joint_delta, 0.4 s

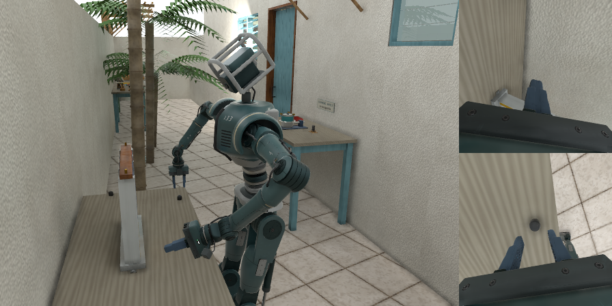R joints 69 89 -123 81 -79 37 77, 239 -601 88, -1 0 -100, -100 -1 1, 46. L joints 24 88 -81 120 -70 -38 50, 400 346 232, 91 -24 -34, 32 -9 94, 0. Torso joints 496. Base. Camera 496 1452 865, -25 -93 -27, -96 26 0

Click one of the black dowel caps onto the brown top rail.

R476469489469538472481500 L500500500500502501499500 B500500500
